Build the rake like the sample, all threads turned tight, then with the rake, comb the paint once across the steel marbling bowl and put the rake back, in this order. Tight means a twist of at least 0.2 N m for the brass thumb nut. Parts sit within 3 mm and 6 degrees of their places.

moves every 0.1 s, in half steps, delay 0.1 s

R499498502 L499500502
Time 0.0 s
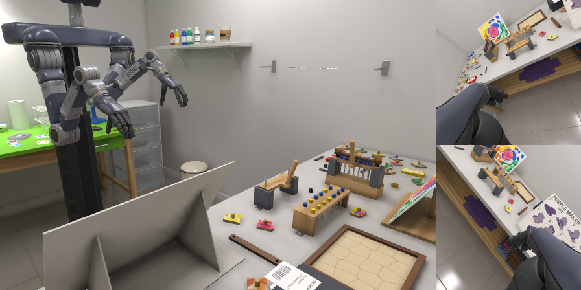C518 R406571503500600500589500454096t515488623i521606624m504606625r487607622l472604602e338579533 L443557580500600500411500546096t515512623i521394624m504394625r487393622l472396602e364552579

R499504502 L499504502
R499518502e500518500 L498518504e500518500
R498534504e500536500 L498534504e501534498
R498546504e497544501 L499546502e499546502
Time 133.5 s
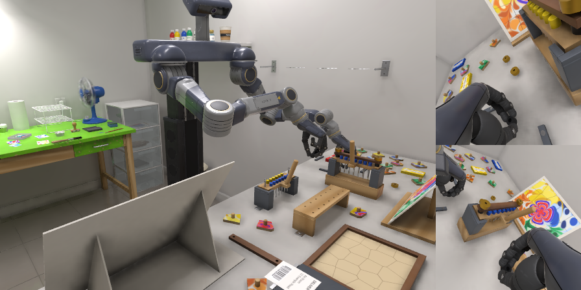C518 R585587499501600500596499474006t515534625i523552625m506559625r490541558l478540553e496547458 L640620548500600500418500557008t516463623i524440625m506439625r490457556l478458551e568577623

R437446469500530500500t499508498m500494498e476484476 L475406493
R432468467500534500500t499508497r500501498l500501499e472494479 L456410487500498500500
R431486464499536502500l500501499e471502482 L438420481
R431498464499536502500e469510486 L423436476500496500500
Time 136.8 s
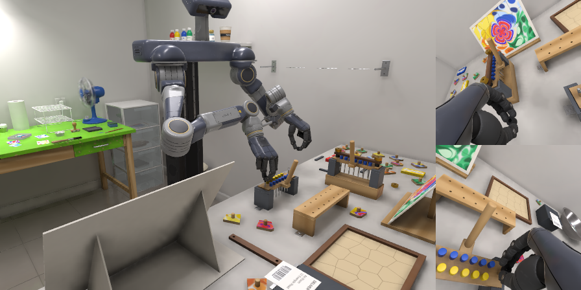C518 R540604475500600500544500410007t514534625i523553625m506559626r490542560l479540554e466561452 L581595529500600500413500549008t516463623i523440625m506440625r490457556l478458551e572581610

R497508501
R497518501
R497520501
R497516501
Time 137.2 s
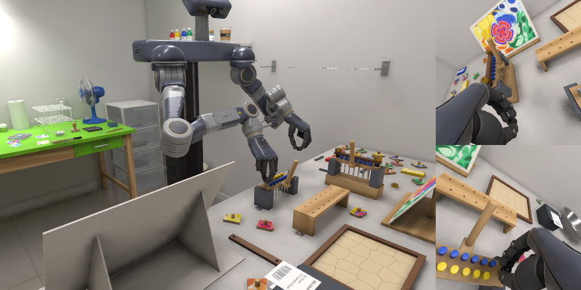C518 R539606475500600500544500410007t514534625i523553625m506559626r490542560l479540554e465563452 L581595529500600500413500549008t516463623i523440625m506440625r490457556l478458551e572581610

R497508501
hold
Rt500505499m500495498l500500501
Rt501506498
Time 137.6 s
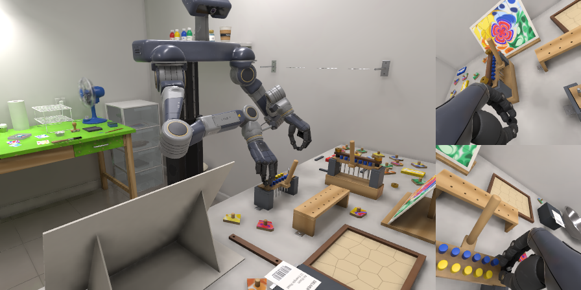C518 R539608475500600500544500410007t514534625i523553624m506559626r490542560l479540554e465563452 L581595529500600500413500549008t516463623i523440625m506440625r490457556l478458551e572581610

Rt500505498m500496498l501500500
Rt500501499m500499499l500500499
R499498502t499499500i500501500m500501500
R499492502t499498500i500502500m500502500
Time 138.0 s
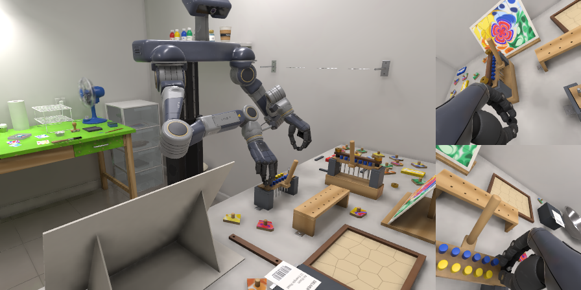C518 R539608475500600500544500410008t514533624i523553624m506559626r490542560l478540554e465563452 L581595529500600500413500549008t516463623i523440625m506440625r490457556l478458551e572581610

R498482499t499496500i500504500m500503500e505488494
R498464499t500495500i500505500m500504500e507482490
R495446498t501497500i500508501m500504500r500500502l501499502e505480489 L496498498
R481432485500494500500i501507501m500502500l501498503e484472482 L491500487
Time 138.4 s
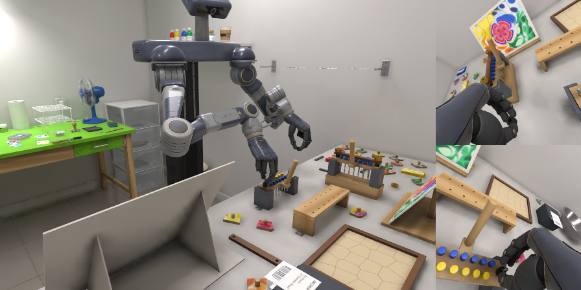C518 R539602475500600500545500410016t514529624i523557624m506563626r490542560l478540554e466560451 L581595529500600500413500549008t516463623i523440625m506440625r490457556l478458551e572581610

R467426467500490500500e455464473 L482502472
R446442449500484500500r500500502l501499502e414468476 L470504454
R432464436500480500500i500501500r500500502l500500502e376474488 L462506439
R427480429500478500500t500501500r500500502e358478504 L456506427
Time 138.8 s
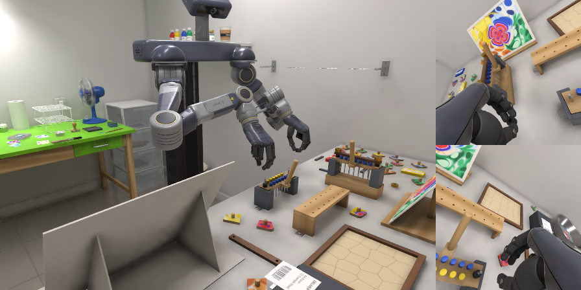C518 R529589464500600500554500416021t515529624i524563625m506565626r490542563l479538557e448553446 L576596519500600500413500549008t516463623i523440625m506440625r490457556l478458551e575581598

R427484429500478500500r500500502e356476518 L453506424
R429486433500478500500l500501501 L456506427
R435486440500480500500r500499501 L463508437
R449488453500484500500 L474518460e497494457
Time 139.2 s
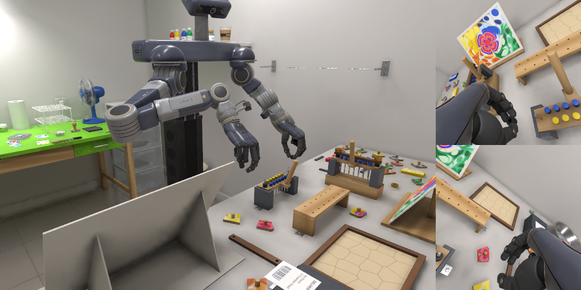C518 R515586451500600500566500425020t515529624i524564625m506565626r490542565l478539559e420549453 L567597505501600501413500549008t516463623i523440625m506440625r490457556l478458551e576580579

R463492466500490500500r500499501l501500501 L485524480
R481494483500494500500 L496516494
L500506500
hold
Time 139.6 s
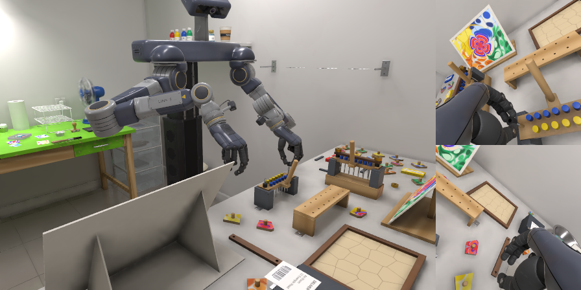C518 R509584445500600500571500430020t515530624i524564625m506565626r490541566l479539560e412548457 L565601500501600500413500549008t516463623i523440625m506440625r490457556l478458551e575580577

hold
hold
hold
R500500504 L500498504
R502500505
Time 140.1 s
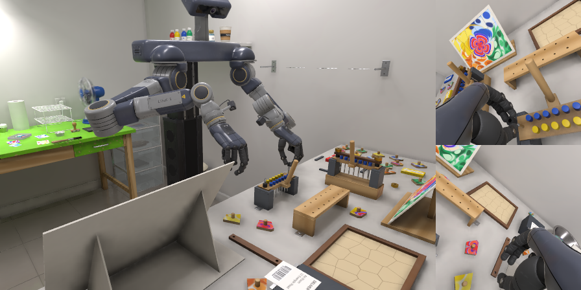C518 R509585445500600500571500430020t515530624i524564625m506565626r490541566l479539560e412548457 L565601500501600500413500549008t516463623i523440625m506440625r490457556l478458551e575580578

Lt499496499m500502500
L500500504500498500500
hold
hold
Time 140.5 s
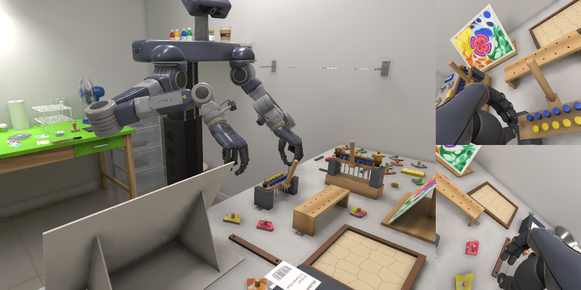C518 R509585445500600500571500430020t515530624i524564625m506565626r490541566l479539560e413548457 L565601501501600500412500548008t515463623i523440625m506440625r490457556l478458551e575580578

L497500501
L496504500
L497508501
L499510502t501495499i500504499m500503499
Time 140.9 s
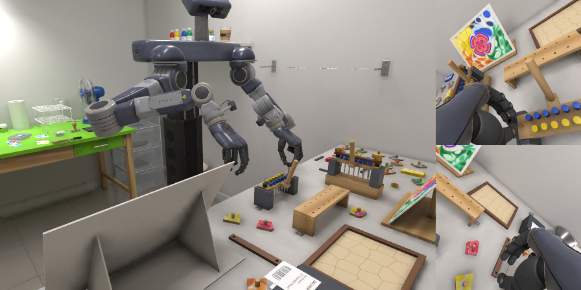C518 R509585445500600500571500430020t515530624i524564625m506565626r490541566l479539560e413548457 L564602500501600500413500548008t515463623i523440625m506440625r490457556l478458551e575581578

L499510502
L499508502
L501504503
hold
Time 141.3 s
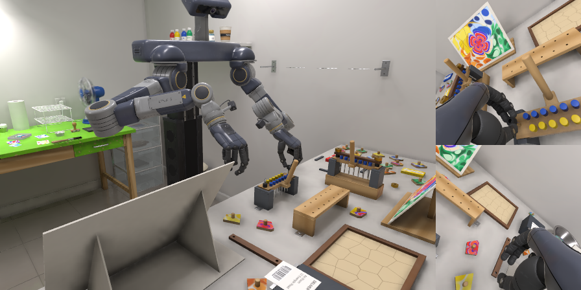C518 R509585445500600500571500430020t515530624i524564625m506565626r490541566l479539560e413548457 L564604500500600500412500548008t515463624i524441625m506440625r490457556l478458551e574581578

hold
hold
L499514502
L499526502
L498528504t501494499
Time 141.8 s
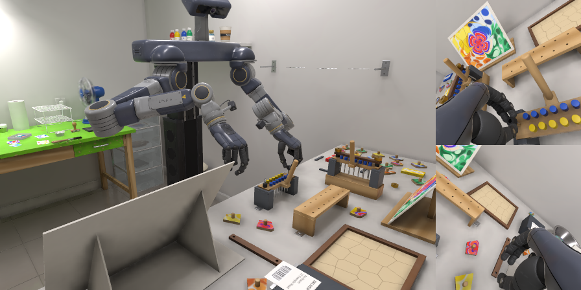C518 R509585445500600500571500430020t515530624i524564625m506565626r490541566l479539560e413548457 L564607500501600501412500548008t515463624i524441625m506440625r490457556l478458551e573582580

L498522504
L499512502
Lt501493498i499504499m500504499
hold
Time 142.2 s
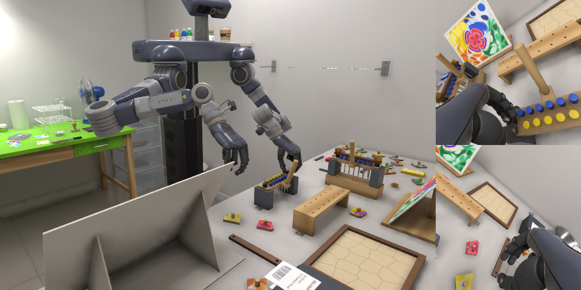C518 R509585445500600500571500430020t515530624i524564625m506565626r490541566l479539560e413548457 L564610500501600500412500548008t515463624i524441625m506440625r490457556l478458551e572584581

hold
R498482504 Lt501496499i500502499m500502499
R495466506e504476491 L501496503t500501500i501500500m500500499
R485456519e494470495 L501490503t500502500i500498500m500498500
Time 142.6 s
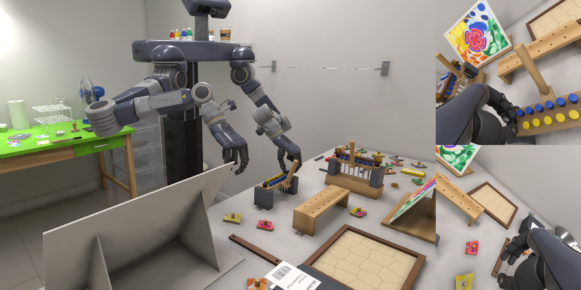C518 R509582445500600500571500430020t515530624i524564625m506565626r490541566l479539560e412545456 L564610500501600500412500548008t516463624i524441625m506440625r490457556l478458551e572583581

R471454531 L498482504t500503500i500497500m500497500
R459468543 L498464504t500503500i500496500m500496500e514486484
R454486549 L502446505t500503500i500497500m500496500e521480479
R459496543 L512428512500504500500t500504500i500499500m500498500r500501502l500501501e525476483
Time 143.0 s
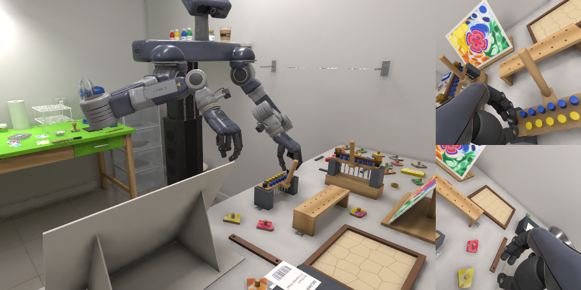C518 R501575453501600500571500430020t515530624i524564625m506565626r490541566l479539560e406543460 L564603501501600500412500548016t515467624i524437625m506436625r490457556l478458551e574581578

R471500531 L522418523500506500500r500502506l500501503e529474493
R485500518 L542426543500508500500i500499500r500501505l500501503e529478524
L557444559500512500500i500499500r500501503l501501506e525486557
R500498504 L565458569500516500500r500500502l501500503e517492580
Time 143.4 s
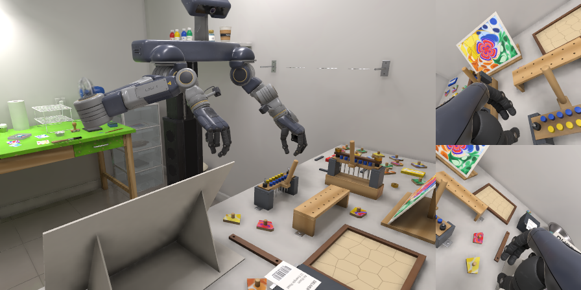C518 R497575457501600500571500430020t515530624i524564625m506565626r490541566l479539560e402543464 L573587509501600500416500554020t515470624i524436625m506435625r490459561l478460555e580576583

L566464572500516500500r500500502l500500503e508494589
L568466573500516500500r500500502l500500502e499494590
L567468570500516500500r500500502e493494583
L564470566500514500500r500500502e489492572
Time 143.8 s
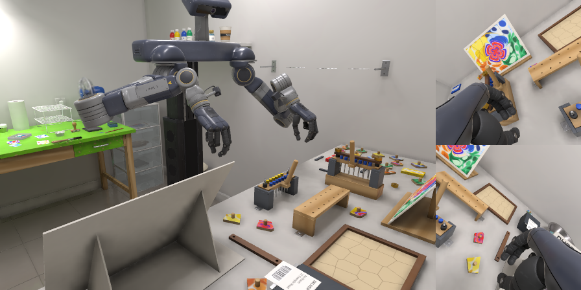C518 R497575457500600500571500430020t515530624i524564625m506565626r490541566l479539560e402543463 L586581522500600500422500563020t515470624i524436625m506435625r490459563l478460558e580575603

L560472562500512500500r500500502e490490561
L548478550500510500500l501501501e490492546
L532484536500508500500r500501501
L518490519
